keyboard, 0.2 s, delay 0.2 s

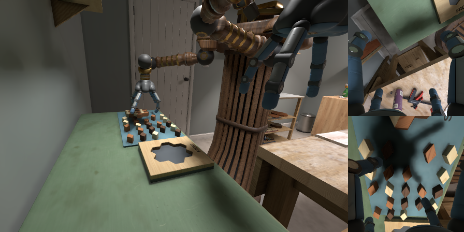R -169 264 972, 0 100 0, 94 0 -34, 136, tips 0 -82 179, 146 0 157, 0 73 179, -146 0 157. L 244 43 315, 1 100 0, -59 0 81, 195, tips 0 110 179, 110 0 179, 0 -110 179, -110 0 179. Base. Camera 377, 1 30 95, 100 -4 0

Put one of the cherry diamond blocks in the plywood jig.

R> x30 thumb 0 5 0 middle 0 -7 0
